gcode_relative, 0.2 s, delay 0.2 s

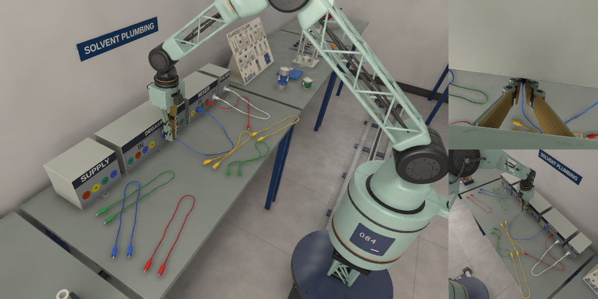R 222 -859 888, 0 0 -100, -100 0 0, 12. Camera 959 -192 1651, -67 -37 -65, -52 85 5

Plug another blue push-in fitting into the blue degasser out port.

G91 G1 X0.6 Y-7.3 Z0.5 A0.0 B0.0 C0.0 S0.0
